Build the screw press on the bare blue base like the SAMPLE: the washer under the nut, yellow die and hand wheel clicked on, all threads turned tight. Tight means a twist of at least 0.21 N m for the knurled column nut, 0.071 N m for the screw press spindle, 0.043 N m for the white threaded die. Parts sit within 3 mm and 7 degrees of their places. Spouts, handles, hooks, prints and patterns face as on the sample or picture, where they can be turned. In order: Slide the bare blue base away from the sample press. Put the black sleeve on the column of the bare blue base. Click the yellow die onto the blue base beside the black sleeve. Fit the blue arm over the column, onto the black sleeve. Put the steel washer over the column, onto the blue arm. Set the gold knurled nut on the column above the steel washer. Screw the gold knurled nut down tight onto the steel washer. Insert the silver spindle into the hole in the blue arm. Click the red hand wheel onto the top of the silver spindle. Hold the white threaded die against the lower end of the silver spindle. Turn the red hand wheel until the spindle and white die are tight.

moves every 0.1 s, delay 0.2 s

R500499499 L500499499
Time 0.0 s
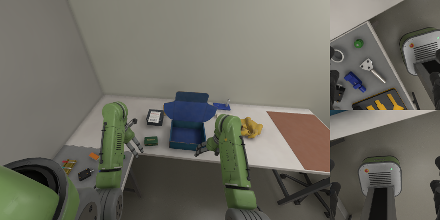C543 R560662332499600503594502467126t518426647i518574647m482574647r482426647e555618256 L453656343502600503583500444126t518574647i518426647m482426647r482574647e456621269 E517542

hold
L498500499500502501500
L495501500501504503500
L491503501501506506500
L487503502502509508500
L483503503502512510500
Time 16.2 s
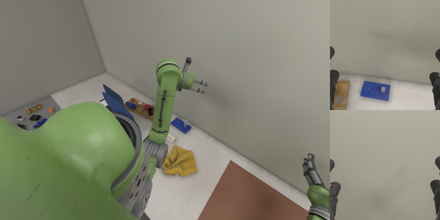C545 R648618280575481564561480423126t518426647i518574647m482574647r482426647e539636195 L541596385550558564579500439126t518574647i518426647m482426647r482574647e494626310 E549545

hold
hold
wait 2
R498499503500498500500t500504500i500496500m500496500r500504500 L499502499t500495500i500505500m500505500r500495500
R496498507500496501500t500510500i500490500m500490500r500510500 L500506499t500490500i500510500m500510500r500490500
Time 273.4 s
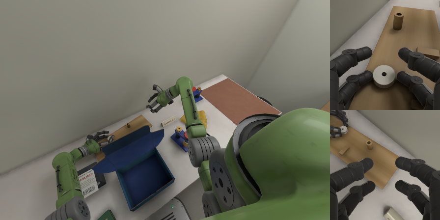C550 R480649376431571514520500598028t518478647i518522646m482522647r482478647e535615292 L412692347552541575582500443032t518524646i518476646m482476646r482525646e426637245 E473550

Lt500491498i500512497m500512497r500487497
Lt500491497i500512496m500512496r500486496
Lt500493498i500509497m500513496r500486496
Lt500505502i500493503m500500501r500499501
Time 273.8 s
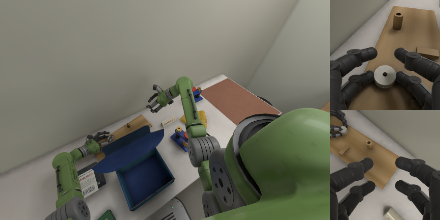C550 R480649376431571514520500598028t518478647i518522646m482522647r482478647e535615292 L412692347552541575582500443014t518516644i518486644m482478646r482522646e426637246 E473550

Li500490504
hold
Lt500503501m500502501
hold
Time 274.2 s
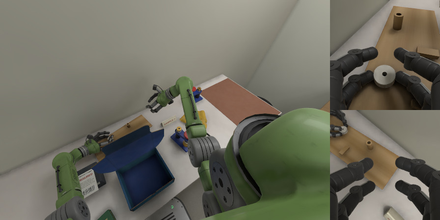C550 R480649376431571514520500598028t518478647i518522646m482522647r482478647e535615292 L412692347552541575582500443024t518520646i518480646m482477647r482522647e426637246 E473550

L501500499
L501493499r500498500
L501483499m500503499
L501470499r500497500
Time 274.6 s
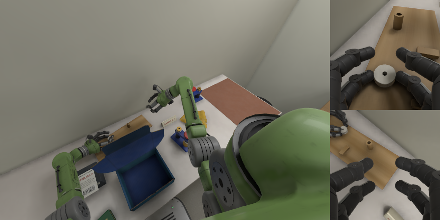C550 R480649376431571514520500598028t518478647i518522646m482522647r482478647e535615292 L412691347552541575582500443027t518521647i518479647m482477648r482523647e426637245 E473550

L503461498
L507455495500499500500m500503499r500496499
L511453493
L514452491501498499500
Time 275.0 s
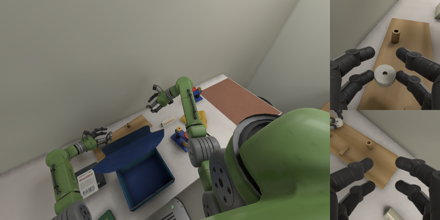C550 R480649376431571514520500598028t518478647i518522646m482522647r482478647e535615292 L413676346551541575583500444027t518521647i518479647m482478647r482523648e431637240 E473550

L515451490501498499500m500504498r500496498
L516451488500498500500
L516451489500498500500r500496498
L516451489500498499500r500495499
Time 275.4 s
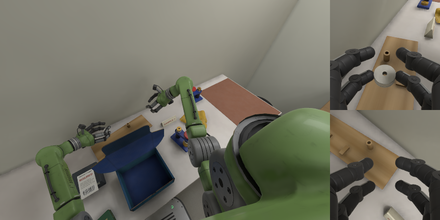C550 R480649376431571514520500598028t518478647i518522646m482522647r482478647e535615292 L419655342548541577585500447027t518521647i518479647m482478647r482523647e437635234 E473550

L516451489501498499500r500495499
L516451489501498500500m500505499
L517451489500498500500
L517451488500498499500
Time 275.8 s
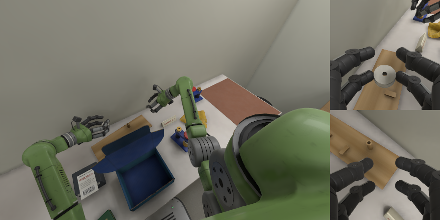C550 R480649376431571514520500598028t518478647i518522646m482522647r482478647e535615292 L426634338545541579587500450027t518521647i518479647m482478646r482522647e441632229 E473550

L516451488r500495499
L516451489500498500500
L516451489500498500500r500494499
L514456490500498500500m500506499
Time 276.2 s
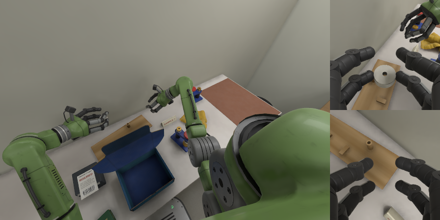C550 R480649376431571514520500598028t518478647i518522646m482522647r482478647e535615292 L433613333543541580588500453027t518521647i518479647m482478647r482522647e443627228 E473550

L512462491
L510472493501499500500r500494498
L506481495
L503491497
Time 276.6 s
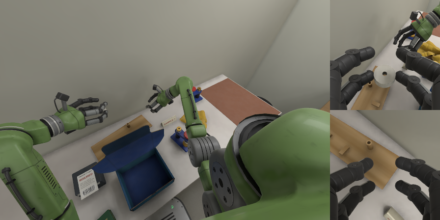C550 R480649377431571514520500598028t518478647i518522646m482522647r482478647e535615292 L438597330540541582590500456027t518521647i518479647m482478647r482522647e443621229 E473550

Le496503506
L500499499m500507498
L500499499500500500500
Lr500494498
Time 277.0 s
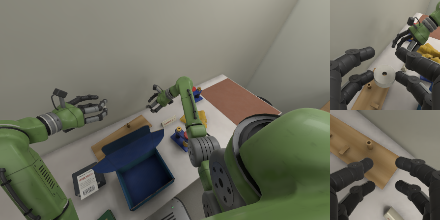C550 R480649377431571514520500598028t518478647i518522646m482522647r482478647e535615292 L439595330540541582590500456027t518521647i518479647m482478647r482522647e443621230 E473550

hold
Lm500507498 B501497500
B502491499
Lr500493498 B503484498
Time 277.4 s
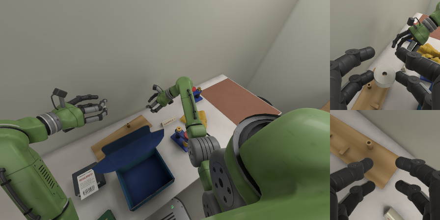C550 R480649377431571514520500598028t518478647i518522646m482522647r482478647e535615293 L439595330540541582590500456027t518521647i518479647m482478647r482522646e443621230 E473550

Lm500508498 B504478497
B505472496
B506466495
B508461494
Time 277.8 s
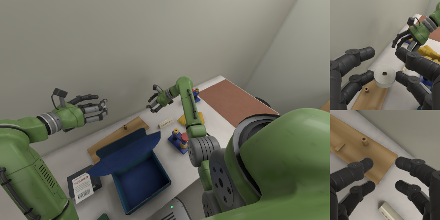C550 R480649377431571514520500598028t518478647i518522646m482522647r482478647e536615293 L439595330540541582590500456027t518521647i518479647m482478647r482522646e444621230 E473550

B509456493
B509452493
B510448493
B511444492
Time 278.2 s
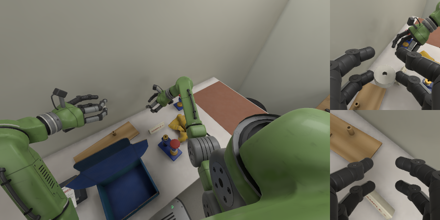C550 R480649377431571514520500598028t518478647i518522646m482522647r482478647e535615293 L439595330540541582590500456027t518521647i518479647m482478647r482522646e444621230 E473550

B511440491
Lm500508498r500492499 B511438491
B512436491
Lm500509497r500492498 B512435491
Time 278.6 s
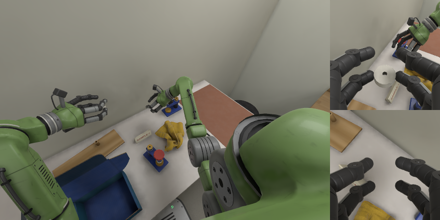C550 R480649377431571514520500598028t518478647i518522646m482522647r482478647e535615292 L439595330540541582590500456027t518521647i518479647m482478647r482522647e444621230 E473550

B512435490
B512435490
B513435491
Lr500491497 B512436491
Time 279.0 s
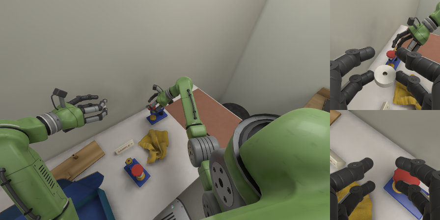C550 R480649376431571514520500598028t518478647i518522646m482522647r482478647e535615292 L439595330540541582590500456027t518521647i518479647m482479646r482522647e443621229 E473550

Lm500508498 B512438491
B511441491
B511445492
Lr500491497 B510449493
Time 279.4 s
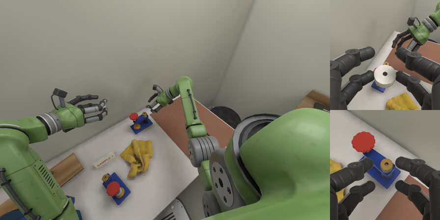C550 R479649376431571513520500598028t518478647i518522646m482522647r482478647e534615292 L439595330540541582590500456027t518521647i518479647m482478647r482522647e443621229 E473550

B509453493
B508457494
B507462495
Lr500491497 B506467496
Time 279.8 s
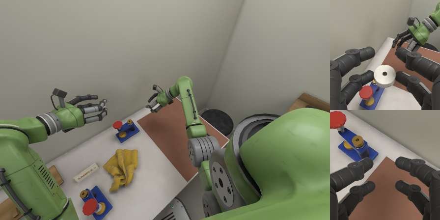C550 R479649376431571513520500598028t518478647i518522646m482522647r482478647e534615292 L439595329540541582590500456027t518521647i518479647m482478647r482522647e443621229 E473550

B505473496
B504479497
Lm500509497 B503486498
B502492499
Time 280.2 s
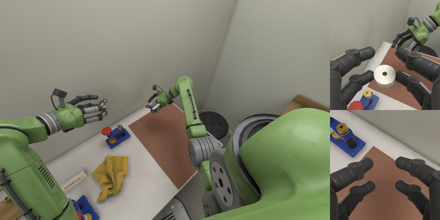C550 R479649376431571513520500598028t518478647i518522646m482522647r482478647e534615291 L438595329540541582590500456027t518521647i518479647m482478647r482522646e442621229 E473550

hold
hold
hold
hold
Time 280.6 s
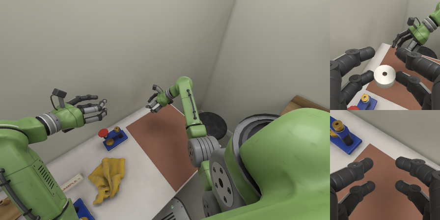C550 R479649376431571514520500598028t518478647i518522646m482522647r482478647e534615292 L438595329540541582590500456027t518521647i518479647m482478647r482522646e443621229 E473550

hold
Lr500490497
hold
hold
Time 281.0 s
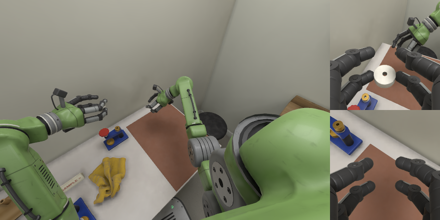C550 R480649377431571514520500598028t518478647i518522646m482522647r482478647e535615292 L439595330540541582590500456027t518521647i518479647m482478647r482522646e443621230 E473550

Lm500510498
hold
Lr500490498
Lm500510497 E503501
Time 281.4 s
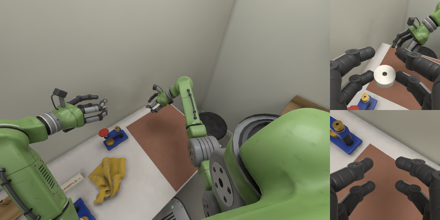C550 R480649377431571514520500598028t518478647i518522646m482522647r482478647e535615292 L439595330540541582590500456027t518521647i518479647m482478647r482522646e443621230 E473550

E520501
Lr500490497 E548502
E582504
E613505
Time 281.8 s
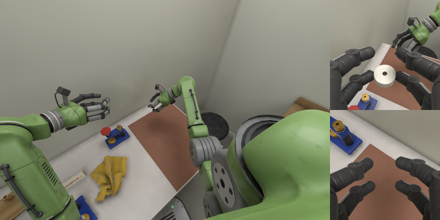C551 R490649378432571518526500596028t518478647i518522646m482522647r482478647e539615290 L446595334546541579586500449027t518521647i518479647m482478647r482522647e443621234 E477550

E636506
Lm500510496 E647506
E646506
E632505
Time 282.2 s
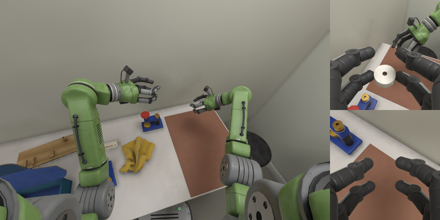C552 R567648363451571550571500570028t518478647i518522646m482522647r482478647e565614263 L507594347579541545549500413027t518521647i518479647m482478647r482522647e454620262 E507552

E607505
Lr500489496 E572503
hold
Lm500510497
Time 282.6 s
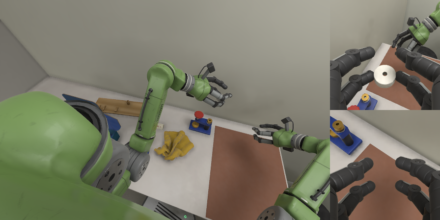C553 R624648315481571568596500527028t518478647i518522646m482522647r482478647e574614228 L564594330591541501501500400027t518521647i518479647m482478646r482522647e476620281 E536553

hold
hold
hold
hold
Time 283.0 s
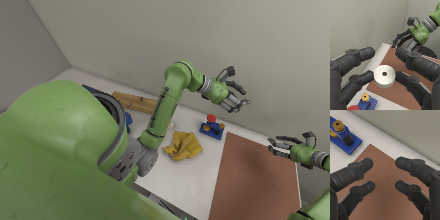C553 R629648308484571569598500522028t518478647i518522646m482522647r482478647e574614224 L569594327591541496496500400027t518521647i518479647m482478646r482521647e479620282 E539553

hold
Rt500505500i500495500m500494500r500506500 L499491499m500511497
L499481499
Rt500505500m500494500r500506500 L499469500
Rt500501500i500499500m500498499r500502499 L499463502
Rt500509497i500487496m500486495r500514495 L498472511500502500500m500511498
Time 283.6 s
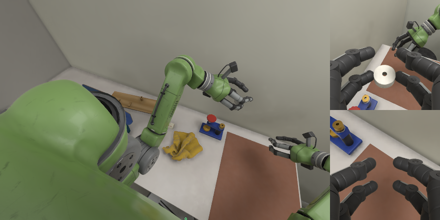C553 R629647308484571569598500522019t518482647i518517646m482517647r482483647e574614224 L569587327591541496496500400027t518521647i518479647m482478646r482521646e481616285 E539553

Rt500502500i500498500m500498500r500502500 L497489522500505500500
Rt500506498i500491497m500491497r500509497 L496514528500507499500r500490497
R498500501t500498501i500504502m500505502r500495502 L495535529500507499500m500512497
R492500505500499501500 L494545527500506500500
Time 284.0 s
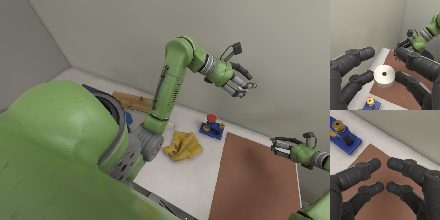C553 R629648308484571569598500522008t518487646i518511645m482510645r482490645e574614224 L569582335591541490489500401027t518521647i518479647m482478647r482521646e484610293 E539553

R485500510501497502500 L493546524500506500500m500512496
R474501518501495503500 L493547522500506500500
R466503525501493505500 L492548521500507500500
R460503530501492506500 L491549520500507500500
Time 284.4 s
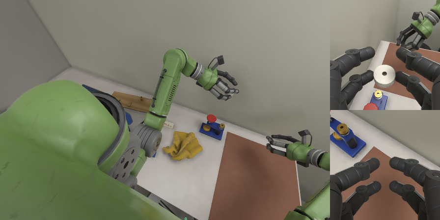C553 R622648313480570568597503526012t518486646i518514647m482514646r482486646e573614225 L566602345589541481480500402027t518521647i518479647m482478647r482521646e483615296 E539553

R459503532502492506500 L491549519501506500500r500490497
R459503532502492506500 L491549517501506500500m500512496
R459503531501492506500 L490549515500507500500
R459502531501492507500 L488550513500507500500
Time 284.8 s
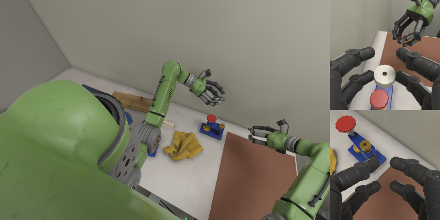C553 R605650326466567566592510537012t518486646i518514647m482514646r482486646e571614230 L563623353587541472469500405027t518521647i518479647m482478647r482522646e482620301 E539553

R459504530501491507500 L488550511500507501500
R459504531501491506500 L489550508500506501500
R459503531500492506500 L490551506501506500500
R463503527500493506500 L492552503m500511496
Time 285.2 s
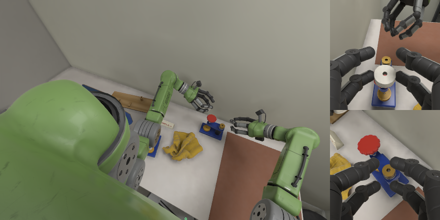C553 R587651340452562561585519548012t518486646i518514647m482514646r482486646e571613239 L558645358583540463459499409027t518521647i518479647m482479647r482522647e482622308 E539553

R468502523500494505500 L496551501
R476501517500495504500 L498547499
R485500510501497502500 L499540498m500511496r500489497
R493500504501499501500 L500530498
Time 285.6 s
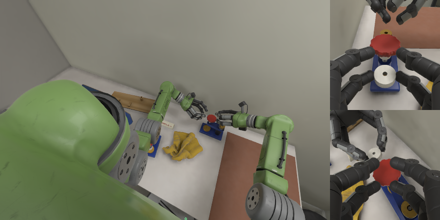C553 R573653350442559556579525556012t518486646i518514647m482514646r482486646e571612247 L556667359582540460456500410027t518521647i518479647m482479647r482522647e483627311 E539553

L500519498
L500508498
L500502498500500501500
hold
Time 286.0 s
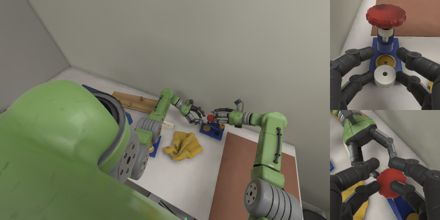C553 R571653351440558555578526557012t518486646i518514647m482514646r482486646e571612249 L556677359582540460456500410027t518521647i518479647m482479646r482522647e483628313 E539553

hold
hold
Lr500488497
hold
L501498498
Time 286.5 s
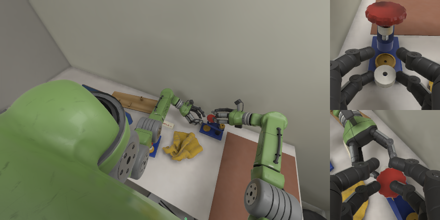C553 R571653351440558555578526557012t518486646i518514647m482514646r482486646e571612249 L556677359582541460456500410027t518521647i518479647m482479646r482522647e483628313 E539553

Lr500488496
hold
L500499499m500510497
Lr500488496
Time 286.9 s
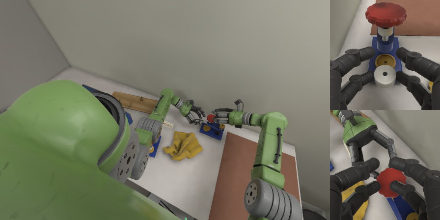C553 R571653351441558555578526557012t518486646i518514647m482514646r482486646e571612249 L556677359582541460456500410027t518521647i518479647m482479646r482522647e483628313 E539553

L503500497
L508503494r500488496
L513505492
L516506491
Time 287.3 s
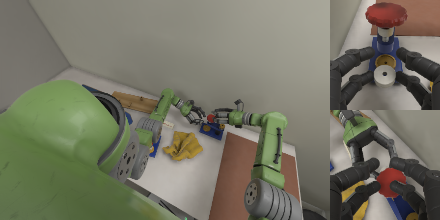C553 R571653351441558555578526557012t518486646i518514647m482514646r482486646e571612249 L558678358582541460456500410027t518521647i518479647m482478646r482522647e484629313 E539553

L516505491m500511497
L513504492
L510501494
L508499495
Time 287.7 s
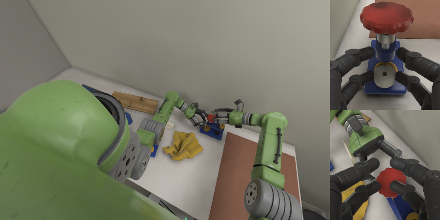C553 R571653351441558555578526557012t518486646i518514647m482514646r482486646e571612249 L564680355582541460456500410027t518521647i518479647m482478646r482521646e487629312 E539553

L507499495
L507499495
L507499495
L505499496
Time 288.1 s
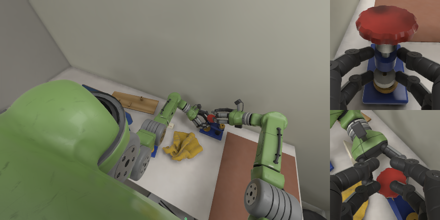C553 R571653351441558555578526557012t518486646i518514647m482514646r482486646e571612249 L568680354582541460456500410028t518522647i518478647m482478647r482521646e488630311 E539553

L503498498t500499500
hold
L500497499m500512497
L500496499t500498499
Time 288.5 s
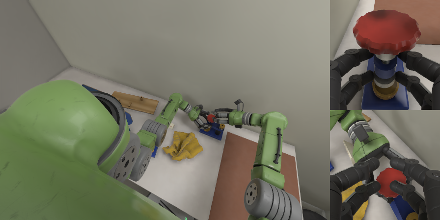C553 R571653351440558555578526557012t518486646i518514647m482514646r482486646e571612249 L569680353582541460456500410029t518523647i518478647m482478647r482521646e488630311 E539553

L500496499t500497499
L500497498
L500498498
Lr500488497
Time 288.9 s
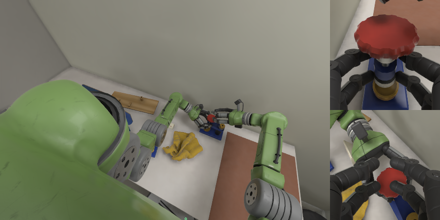C553 R571653352441558555578526557012t518486646i518514647m482514646r482486646e571612249 L569679353582541460456500410027t518521646i518478647m482478647r482521646e488630310 E539553

hold
hold
R497503494
R493507490 Lm500512496
R489508490
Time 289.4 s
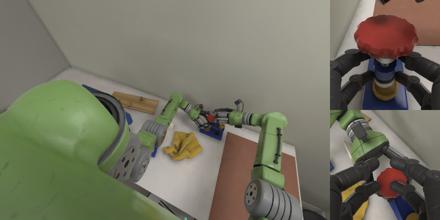C553 R571653351441558556578526557012t518486646i518514647m482514646r482486646e570612248 L569679353582541460456500410027t518521646i518478647m482478647r482521647e488630310 E539553

R486508493
R485506499 Lt500500499
R486505505 Lt500501500
R489505509 Lr500489496
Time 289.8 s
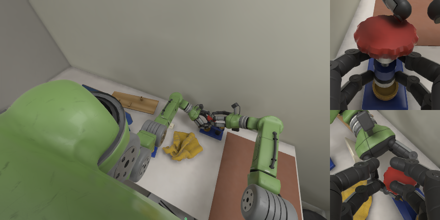C553 R566657349441558556578525557012t518486646i518514647m482514646r482486646e567615245 L569679353582541460456500410026t518521646i518478647m482478647r482521647e488630310 E539553

R493505512
R500505512
R506504511m500504502
R512504507m500506503 Lm500512495
